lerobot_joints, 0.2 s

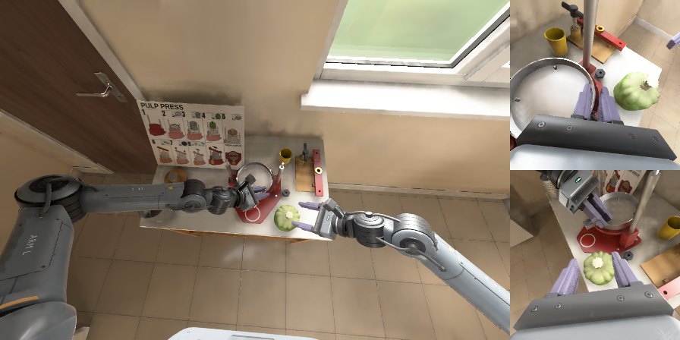R joints 4 66 -30 133 -44 -10 -128, 343 -140 177, 26 70 -67, 94 -34 0, 60. L joints 66 41 -107 113 -10 -24 -109, 431 -13 118, 37 -66 -65, -88 -48 0, 18. Torso joints 531. Base. Head 4 66. Camera 219 4 801, 41 3 -91, 7 -100 0
{"right_j1.pos": 4.3, "right_j2.pos": 65.9, "right_j3.pos": -30.3, "right_j4.pos": 132.8, "right_j5.pos": -44.0, "right_j6.pos": -9.8, "right_j7.pos": -128.4, "right_grip.pos": 64, "left_j1.pos": 65.7, "left_j2.pos": 40.5, "left_j3.pos": -107.4, "left_j4.pos": 113.1, "left_j5.pos": -10.0, "left_j6.pos": -24.5, "left_j7.pos": -109.1, "left_grip.pos": 19, "t1.pos": 531.4, "forward.pos": 0.0, "left.pos": 0.0, "turn_left.pos": 0.0, "pan.pos": 4.0, "tilt.pos": 66.0}

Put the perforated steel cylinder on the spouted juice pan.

{"right_j1.pos": 4.3, "right_j2.pos": 65.9, "right_j3.pos": -30.3, "right_j4.pos": 132.8, "right_j5.pos": -44.0, "right_j6.pos": -9.9, "right_j7.pos": -128.4, "right_grip.pos": 64, "left_j1.pos": 67.1, "left_j2.pos": 42.0, "left_j3.pos": -106.4, "left_j4.pos": 116.0, "left_j5.pos": -12.2, "left_j6.pos": -25.6, "left_j7.pos": -107.1, "left_grip.pos": 30, "t1.pos": 531.4, "forward.pos": 0.0, "left.pos": 0.1, "turn_left.pos": 0.0, "pan.pos": 4.0, "tilt.pos": 66.0}
